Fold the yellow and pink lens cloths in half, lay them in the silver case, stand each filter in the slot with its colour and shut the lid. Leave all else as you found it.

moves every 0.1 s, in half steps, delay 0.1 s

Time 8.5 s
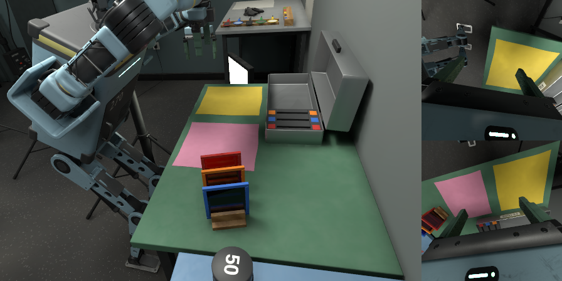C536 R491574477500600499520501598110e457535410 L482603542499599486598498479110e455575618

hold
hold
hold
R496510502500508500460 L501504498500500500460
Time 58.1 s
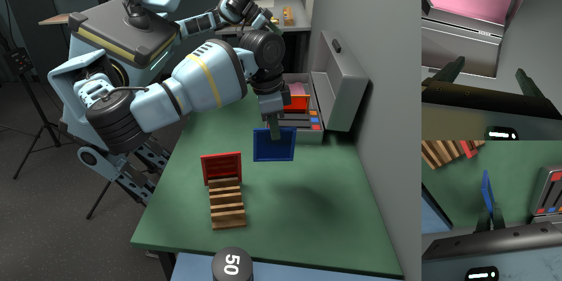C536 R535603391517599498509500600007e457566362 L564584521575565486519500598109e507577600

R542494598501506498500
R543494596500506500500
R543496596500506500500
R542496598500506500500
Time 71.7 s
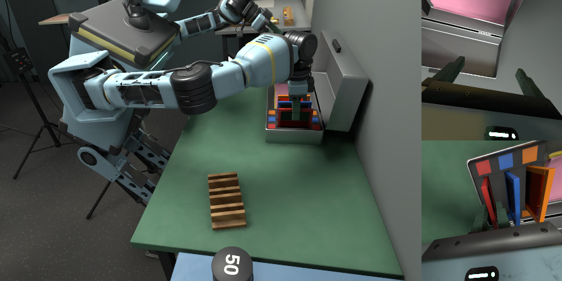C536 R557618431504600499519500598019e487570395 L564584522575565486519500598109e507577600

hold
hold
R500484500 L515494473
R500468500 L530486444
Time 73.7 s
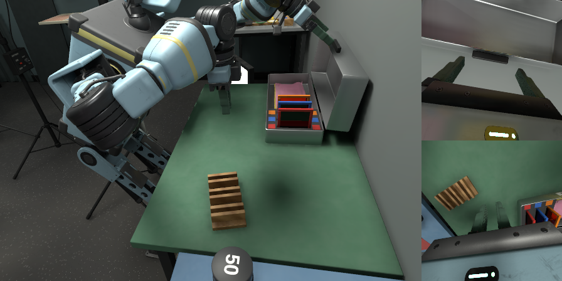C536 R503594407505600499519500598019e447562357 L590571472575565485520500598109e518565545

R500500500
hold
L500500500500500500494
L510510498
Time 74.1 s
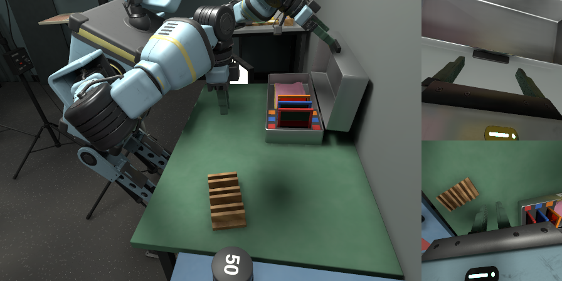C536 R503594407504600499519500598019e447562357 L590571472575565485520500598104e518565546

L522524496
L529532494
L529530494e499506489
L520518496
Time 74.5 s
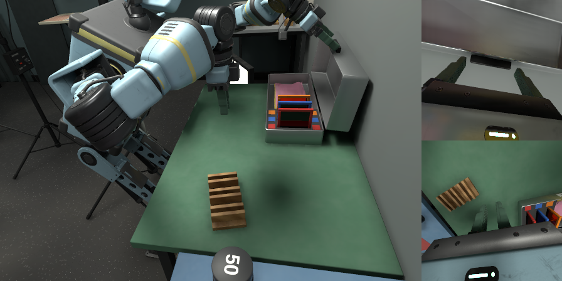C536 R504594407504600499519500598019e447562357 L595577471575565485520500598103e518567543

hold
hold
L500498500500500500477
hold
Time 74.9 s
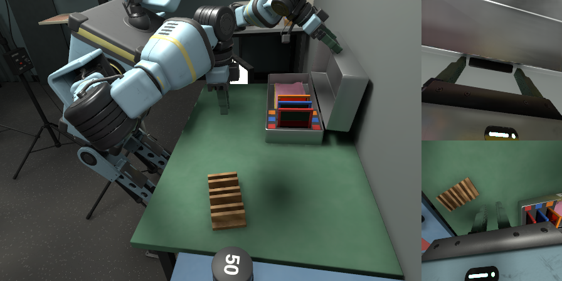C536 R503594407504600499519500598019e447562357 L596578471575565485520500598103e518567542

hold
L500500503
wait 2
L482498505
L462496510
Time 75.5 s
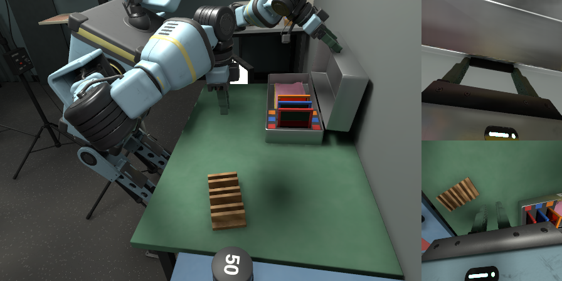C536 R503594407504600499519500598019e447562357 L596578471575565485520500598090e518567543

L447496512500502500500
L439498513
L430504516
L425512517
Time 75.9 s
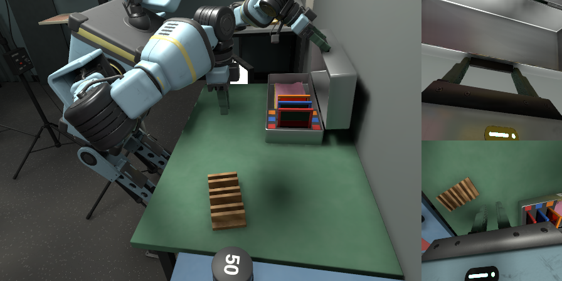C536 R504594407504600499519500598019e447562357 L584577473575564484520501598090e519569552

L419522517e501508538
L416532517e501510533
L418544518e501520533
L419554517
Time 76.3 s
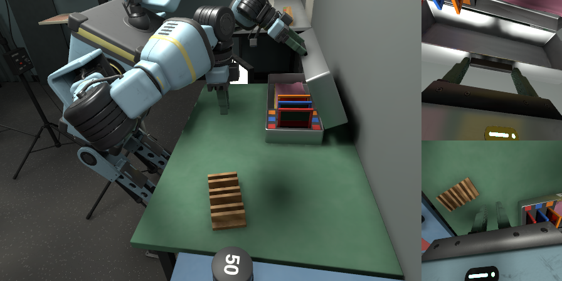C536 R503594407504600500519500598019e447562357 L566581477576563485520500598090e520572559

L426566515
L434572514
L444580512
L453582512e498540511
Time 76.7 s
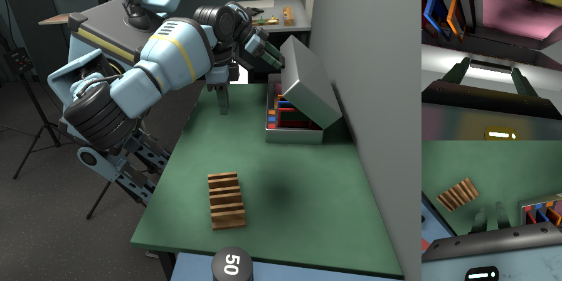C536 R503594407504600500519500598019e447562357 L550594480576564485519501598090e520580563

L462584510e498538511
L472580508e496540507
L481574507e496538507
L488566505
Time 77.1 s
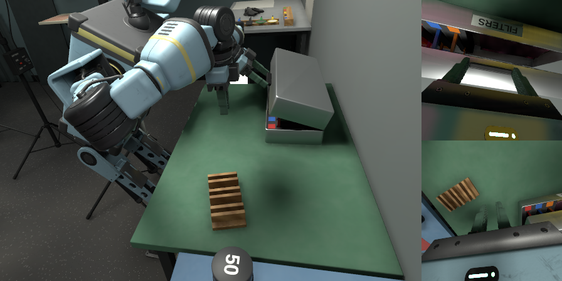C536 R503593407504600499519500598019e447562357 L542611482575564485519501598090e519588564

L493560505
L497548503
L500530503
hold
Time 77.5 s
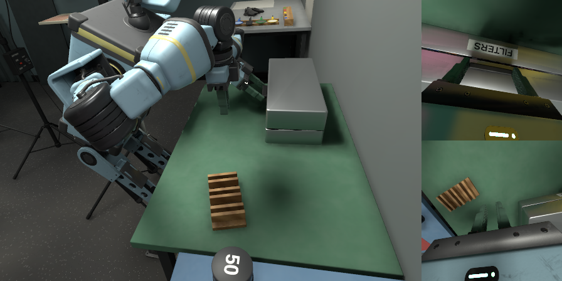C536 R503594407504600499519500598019e447562357 L540621482576564485519501598090e518594565

hold
L503506503503502503520
L500500503
L486484504
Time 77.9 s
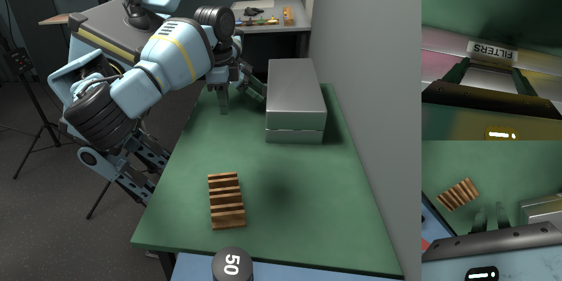C536 R503594407504600499519500598019e447562357 L540622482575564485519501598104e518594566

L469470505
L454456507e505464488
L444448510e507438485
L441444510e507422485
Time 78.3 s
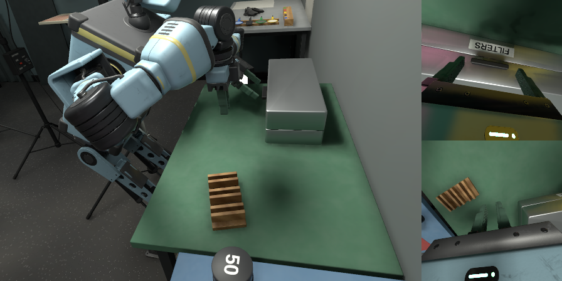C536 R503594407504600499519500598019e447562357 L530613484575564484520500598110e519586564

L443448511e503416484
L455456509e499428486
L466468505e498444490
L482484503e497468492
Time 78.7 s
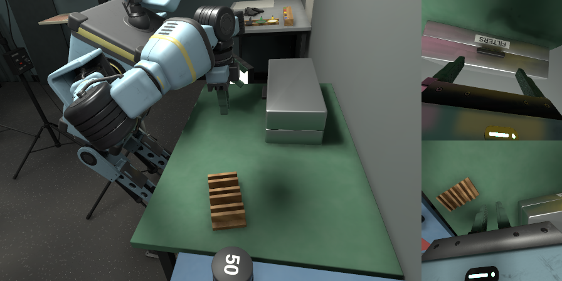C536 R503594407504600499519500598019e447562357 L520603486575564484520500598110e519571561

Le498484499
hold
hold
hold
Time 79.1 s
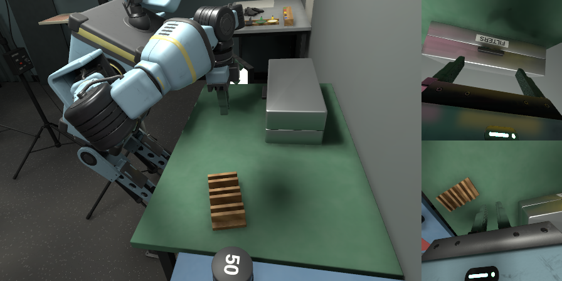C536 R503594407504600499519500598019e447562357 L519603486575564485520500598110e519569561

hold
hold
hold
hold
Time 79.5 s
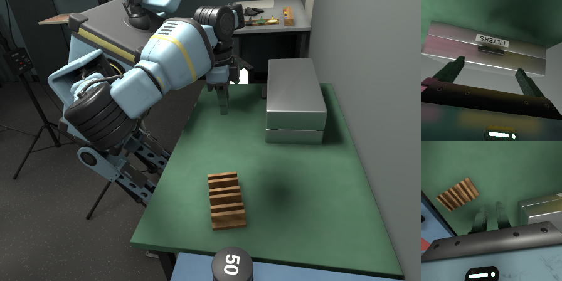C536 R503594407504600499519500598019e447562357 L520603486575564485520500598110e519569561

hold
hold
hold
hold
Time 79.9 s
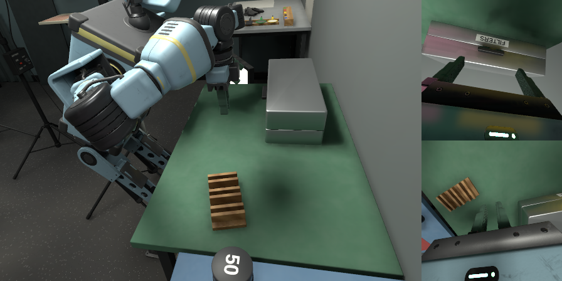C536 R503594407504600499519500598019e447562357 L520603486575564484520500598110e519569561

done
